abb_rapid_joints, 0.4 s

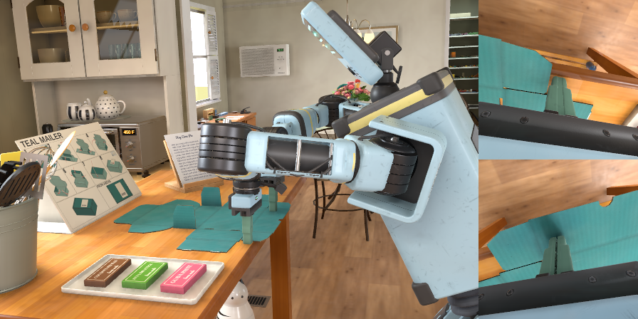R joints 125 33 -103 110 98 -72 66, 453 -90 925, -2 15 -99, -15 98 15, 1. L joints 132 42 -110 122 94 -78 87, 413 179 923, 1 5 -100, -15 99 5, 0. Torso joints 410. Base. Camera -120 1285 1365, 43 -88 -19, -90 -43 -5
T_ROB_R: MoveAbsJ [125.1,32.9,-102.9,109.6,98.0,-72.0,66.1], vmax, fine, tool0;
T_ROB_R: g_MoveTo 0.8;
T_ROB_L: MoveAbsJ [131.7,41.9,-110.2,122.4,93.5,-78.4,86.6], vmax, fine, tool0;
T_ROB_L: g_MoveTo 0.0;
Set_torso [410.5];
Set_base [0.0,0.0,0.0];

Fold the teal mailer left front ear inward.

T_ROB_R: MoveAbsJ [124.3,32.8,-103.5,109.3,97.5,-71.2,65.8], vmax, fine, tool0;
T_ROB_R: g_MoveTo 5.0;
T_ROB_L: MoveAbsJ [131.1,40.5,-110.1,121.7,93.5,-77.6,87.2], vmax, fine, tool0;
T_ROB_L: g_MoveTo 0.1;
Set_torso [408.7];
Set_base [0.0,-0.1,0.0];
